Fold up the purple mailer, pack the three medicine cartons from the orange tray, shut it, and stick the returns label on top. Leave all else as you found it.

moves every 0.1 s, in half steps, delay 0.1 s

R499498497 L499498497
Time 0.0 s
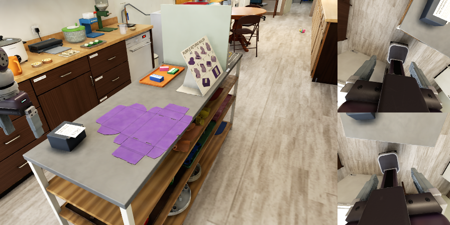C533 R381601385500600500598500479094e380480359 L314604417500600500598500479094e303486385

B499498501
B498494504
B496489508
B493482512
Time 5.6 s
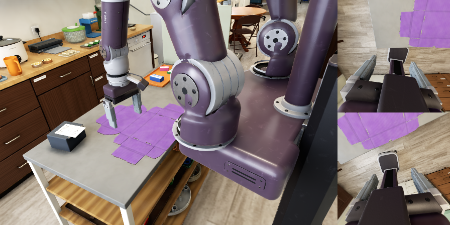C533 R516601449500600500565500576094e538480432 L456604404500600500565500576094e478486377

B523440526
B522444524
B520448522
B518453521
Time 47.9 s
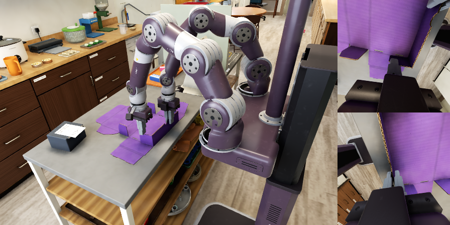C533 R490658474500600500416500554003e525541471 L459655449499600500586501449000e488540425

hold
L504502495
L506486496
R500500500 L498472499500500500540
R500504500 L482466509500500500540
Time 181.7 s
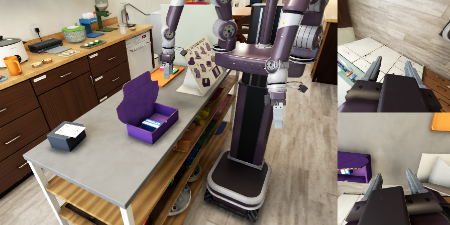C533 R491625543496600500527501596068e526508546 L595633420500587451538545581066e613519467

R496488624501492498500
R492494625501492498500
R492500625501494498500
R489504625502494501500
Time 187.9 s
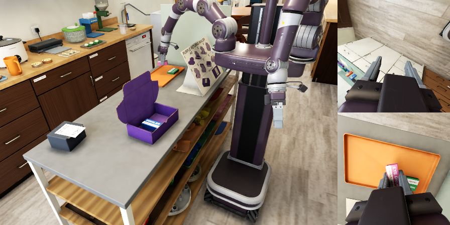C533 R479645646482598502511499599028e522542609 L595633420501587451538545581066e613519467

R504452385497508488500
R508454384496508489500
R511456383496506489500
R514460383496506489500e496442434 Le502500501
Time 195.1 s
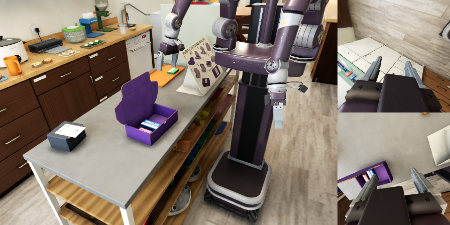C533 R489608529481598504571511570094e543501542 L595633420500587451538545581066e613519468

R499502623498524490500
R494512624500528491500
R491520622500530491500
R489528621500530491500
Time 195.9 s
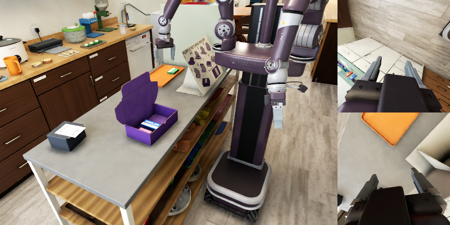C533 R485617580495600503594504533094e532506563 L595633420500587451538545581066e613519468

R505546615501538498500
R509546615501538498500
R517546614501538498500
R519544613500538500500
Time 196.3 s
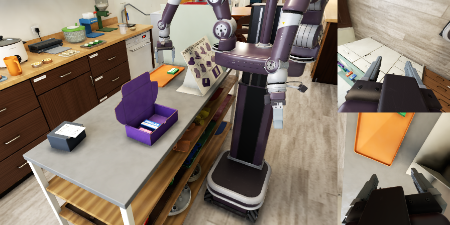C533 R486628604498600503600502506094e525515578 L595633420500587451538545581066e613519468

R525544611500538500500
R529544611500538500500
R529544611500538500500
R531546612500536500500
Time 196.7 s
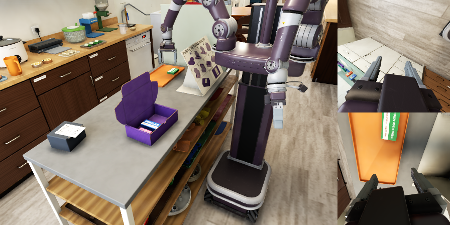C533 R491637628499600501598501478094e524526594 L595633420500587451538545581066e613519468

R528546609500534500500
R524546602500532500500
R518538579500526500500
R512526554503518499500
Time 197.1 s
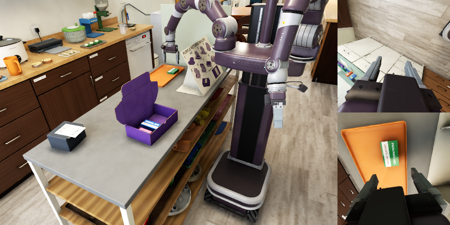C533 R496647650500600499589500455094e526540609 L595633421500587451538545581066e613519468

R507512528503508499500
hold
R502498501
hold
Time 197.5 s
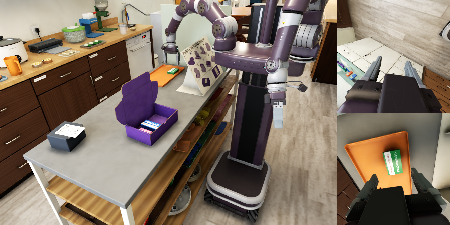C533 R497650655500600500587500451094e526546613 L595633420500587451538545581066e613519468

R502502501502500501482
R507518508
R515538516
R513552515
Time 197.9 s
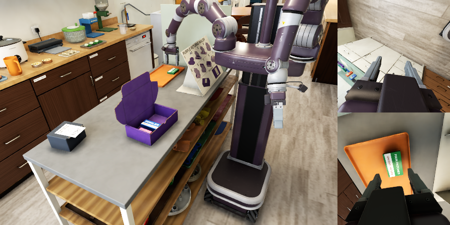C533 R498653657500600500587500451076e527548614 L595633420500587451538545581066e613519468

R509558509
R504554502
R503542499
R501524498
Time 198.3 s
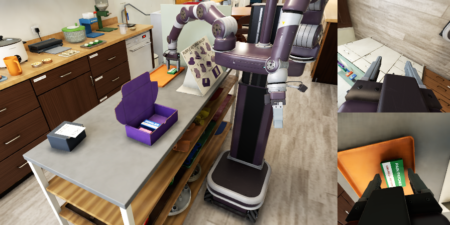C533 R499665659500600500587500451076e527558617 L595633421500587451538545581066e613519468

hold
R501498498
R501496498500500500475
hold
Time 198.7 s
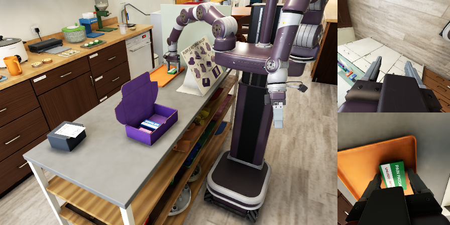C533 R499667659500600500587500451076e526561617 L595633420500587451538545581066e613519468

hold
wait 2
R503498499500502500492
hold
R501498498500500500500
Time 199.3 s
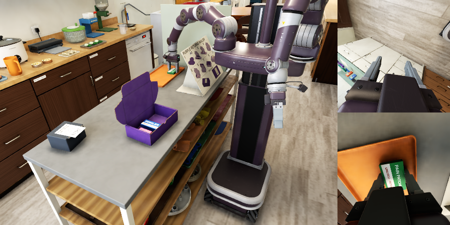C533 R499667659500600500587500450056e526561617 L595633420500587451538545581066e613519468

R501498498500500500504
hold
hold
hold
R502498496
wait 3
R501466498
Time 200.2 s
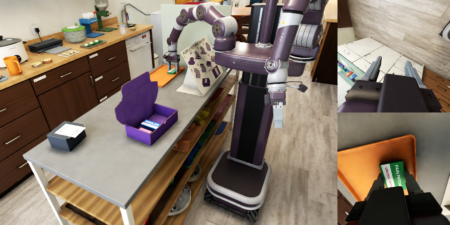C533 R499667658500600500587500450056e526561617 L595633421500587451538545581066e613519468

R499436493500498500500
R489432462501488498500
R480444426500478496500
R469456401498474495500
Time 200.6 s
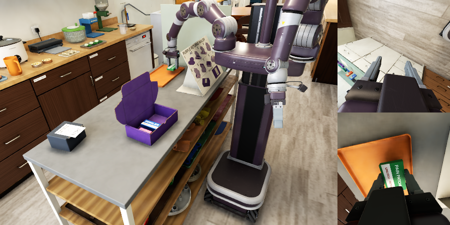C533 R498657655500600501588500453056e526551614 L595633421501587451538545581066e613519468

R460462393498472495500
R458466389496472494500
R459466390496474494500
R462466389496474494500
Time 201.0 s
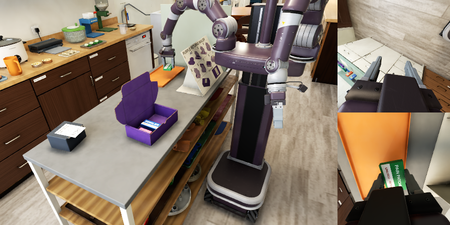C533 R490649634504600501596496472056e519539601 L595633420501587451538545581066e613519468

R469466388496472494500
R475466384495472496500
R483468381495472496500
R495472380495472497500
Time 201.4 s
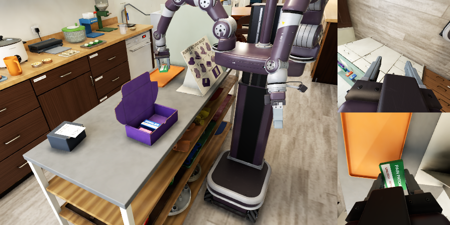C533 R483642610508600501599492491056e514531587 L595633420501587451538545581066e613519468

R506474381495472497500
R514478383496470500500
R523482382496470503500
R529486383496470503500
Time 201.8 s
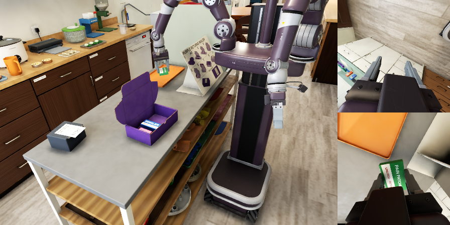C533 R482638585509600501599491512056e514523571 L595633420501587451538545581066e613519468

R535488384498470504500
R538492383498470504500
R540496384497468505500
R537500385497468505500
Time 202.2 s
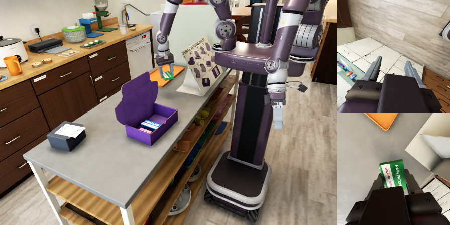C533 R489636560505600503594494534056e518517556 L595633420501587451538545581066e613519468

R535502384497468505500
R531506384498468504500
R524512383498468504500
R512516382498468504500
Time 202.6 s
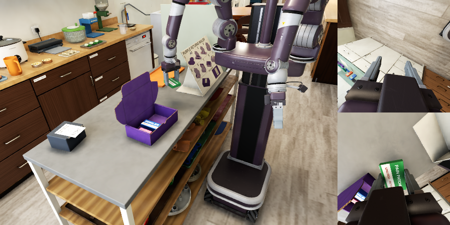C533 R495636535501600504583497555056e522516540 L595633420501587451538545581066e613519468

R499520382498466504500
R478524388496468503500
R459528394496470500500
R439530409495474497500
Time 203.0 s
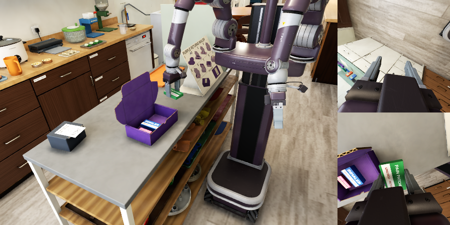C533 R494641510497600505568498573056e522522524 L595633420500587451538545581066e613519468

R428530424493478497500
R435524447493486497500
R454514467494490499500
R478504485
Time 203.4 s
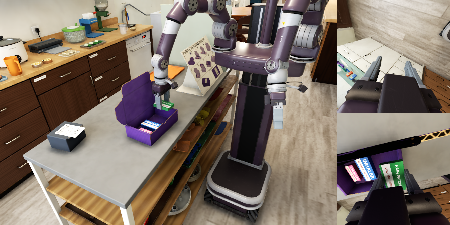C533 R481647494500600502556499583056e514534516 L595633420500587451538545581066e613519468

R495498496
hold
R502498501
hold
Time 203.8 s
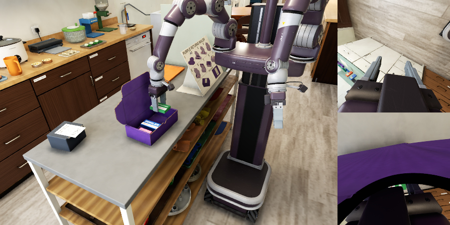C533 R478648492500600500554500584056e513536516 L595633420500587451538545581066e613519468

hold
hold
R503498504
hold
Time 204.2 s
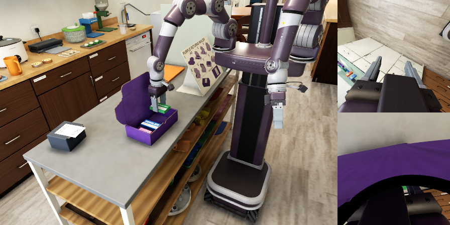C533 R477648492500600500554500584056e513536516 L595633420501587451538545581066e613519468

hold
hold
R495524496500498500500
R491554491
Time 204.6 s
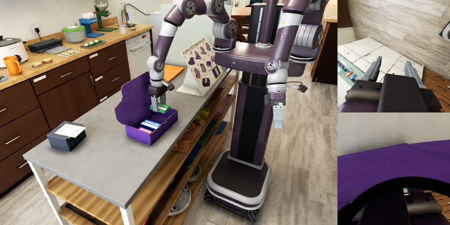C533 R477649492500600500554500584056e513536516 L595633420500587451538545581066e613519468

R494572495500498500500
R499574497
R502558501
R504536502499500502510
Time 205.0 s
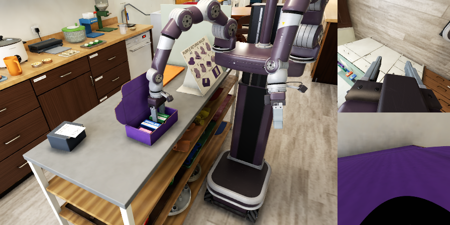C533 R476664490501600500553499585056e509548513 L595633420501587451538545581066e613519468

R504514502499500502509
hold
hold
hold
hold
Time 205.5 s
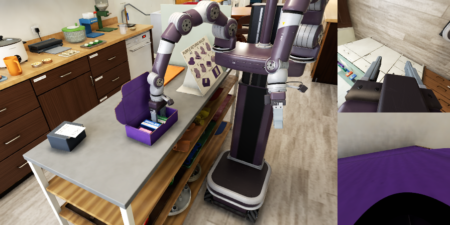C533 R476667491500600500553500585065e508552512 L595633420500587451538545581066e613519468

R500484500
R501466498
R503442499
R502422501500498500495
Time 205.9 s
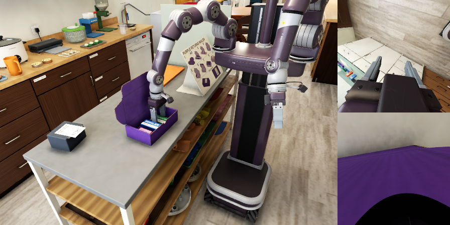C533 R476663490500600500553500585065e508550513 L595633420501587451538545581066e613519468

R503408499500492500500
R508404497501482498500
R526416488501456498500
R547432476500430500500
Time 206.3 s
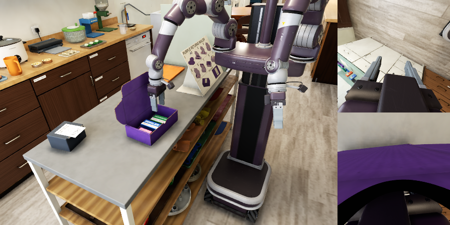C533 R477644490500600500544501590060e513535515 L595633420501587451538545581066e613519468

R567444466500418500500
R582448457501414498500
R590452454501414498500
R592456455501414498500
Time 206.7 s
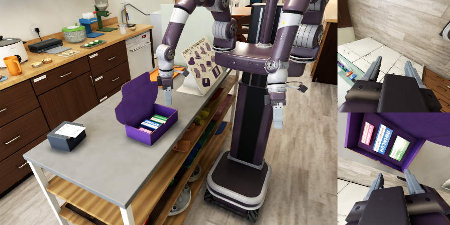C533 R491632482499600500485500599060e524524514 L595633420501587451538545581066e613519468

R589462456501414498500
R585464456501414498500
R579462460501416498500
R572464465499422497500
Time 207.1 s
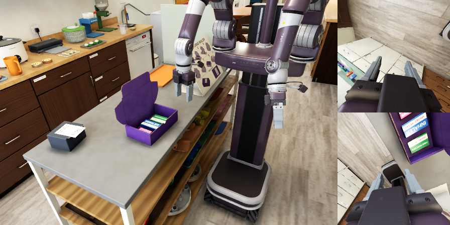C533 R510624472499600500430499571060e536517511 L595633420501587451538545581066e613519468

R555470473499438497500
R537478482501458498500
R520488492501478498500
hold
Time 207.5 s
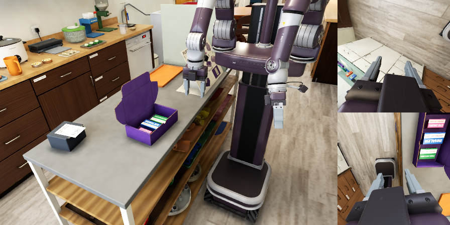C533 R520619467499600500408499538060e544513510 L595633420500587451538545581066e613519468

hold
hold
B501501499
B502503494
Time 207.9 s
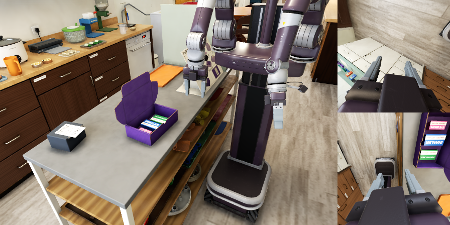C533 R520619467500600500407500537060e544513510 L595633420500587451538545581066e613519468

B505506487
B507510480
B510514473
B513517466
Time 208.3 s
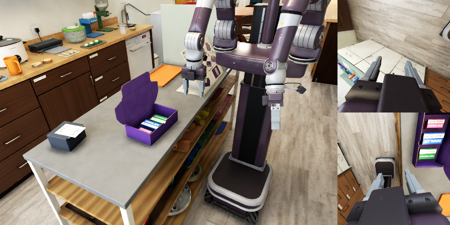C533 R518619468500600500409500541060e544513509 L591633418498587451542545579066e611519465

R504498500 B516520460
B518523454
B520526448
B522529443
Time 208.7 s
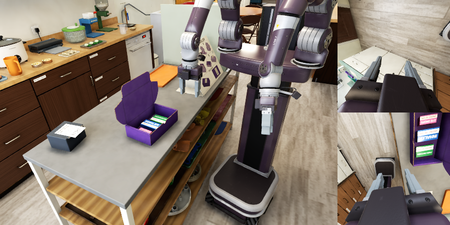C533 R513619469500600500415500552060e544513508 L579633411492587452551545573066e606519456

B525531438
B527533433
B529535429
B530537425
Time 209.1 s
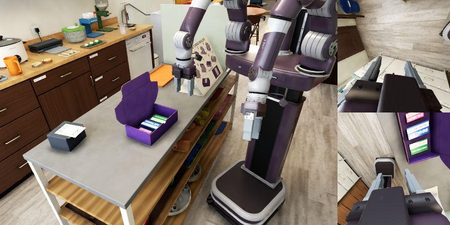C533 R507618473500600500426500568060e544513506 L561633403483587454564545562066e596519443

B532539422
B533540420
B533540418
B534541416
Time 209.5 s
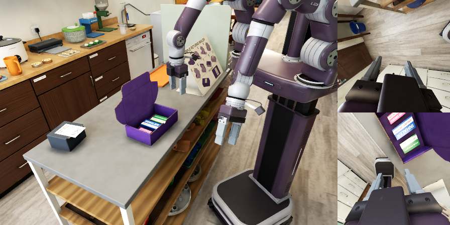C533 R500618479500600500444500583060e544513502 L536633399473587460577545546066e580519430

B535542415
B535542414
B535541414
B535541415
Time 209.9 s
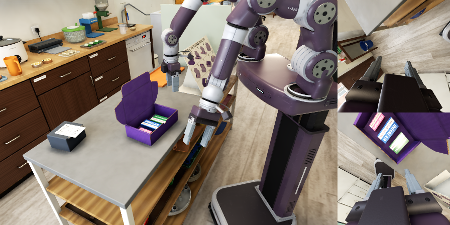C533 R495619488500600500467500594060e543513499 L509633401464587468586545525066e559519420

B534541417
B533540419
B532539421
B530537424
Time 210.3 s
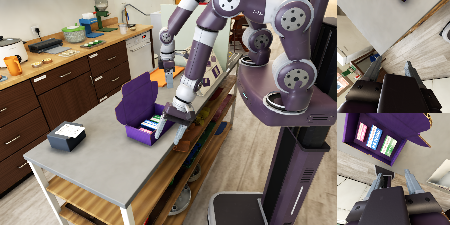C533 R491619497500600500491500600060e541513496 L484633410457587478589545503066e537519416

B529536427
B528534432
B526531436
B523529441
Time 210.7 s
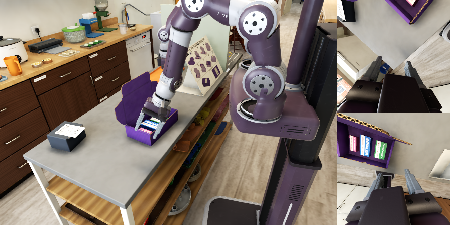C533 R490619506500600500513500599060e539513494 L464633422453587487588545484066e517519417

B521527446
B519524452
B517521458
B514518465
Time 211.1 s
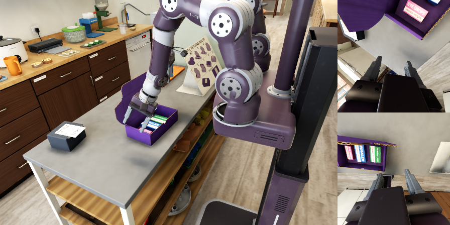C533 R491618513500600500528500596060e537513493 L452633433452587495584545470066e503519420

B511515471
B508512477
B506508484
B503504491
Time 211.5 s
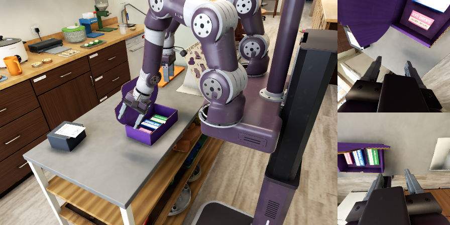C533 R492619516500600500536500593060e536513493 L446633440451587499582545463066e495519423

hold
hold
hold
hold
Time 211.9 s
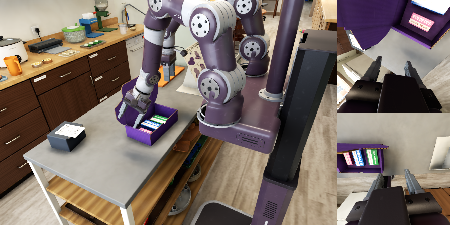C533 R492619516500600500537500593060e536513493 L446633441451587499581545463066e494519424

hold
hold
hold
hold
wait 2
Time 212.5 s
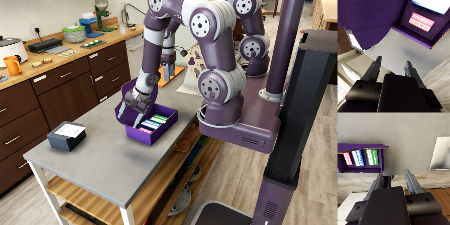C533 R492619516500600500537500593060e536513493 L446633441451587499581545463066e494519424

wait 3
R493486486501488503496 L486494496500502482494
R483474474503476504500 L470490493502504463500e449480482
R478470467505470504500 L462492495508508460500
R479470466505470504500 L456492504515512465500e430490480
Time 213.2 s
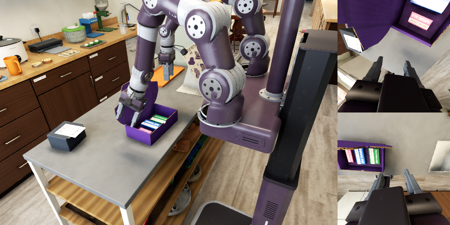C533 R490616514499600501528499596056e536511491 L444632440463593499586534462060e489516422

R480468468505470504500 L454496503515516467500
R482466467506468505500 L451492510519518465500
R478462463506464505500 L451492519524522463500
R460452448509448504500 L453490533528528465500
